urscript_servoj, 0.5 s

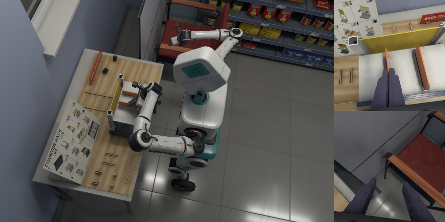R joints 93 120 -99 133 -124 76 72, 284 -572 154, 29 -41 -87, -81 -59 0, 60. L joints 125 20 -99 119 -91 82 99, 431 35 302, 52 1 -85, 1 -100 0, 2. Torso joints 384. Base. Camera 176 748 1792, 3 -43 -90, -98 -20 7
servoj([1.6154, 2.0929, -1.7209, 2.3298, -2.1634, 1.3251, 1.2647]) # right
rq_move(135) # right
servoj([2.1779, 0.3506, -1.7326, 2.0818, -1.5890, 1.4291, 1.7358]) # left
rq_move(252) # left
set_torso([0.384])
set_base([0.000, 0.000, 0.0000])

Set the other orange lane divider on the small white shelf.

servoj([1.6155, 2.0940, -1.7209, 2.3298, -2.1632, 1.3244, 1.2639]) # right
servoj([2.1457, 0.3585, -1.7237, 2.0159, -1.5242, 1.4301, 1.6639]) # left
rq_move(255) # left
set_base([0.000, 0.000, -0.0003])
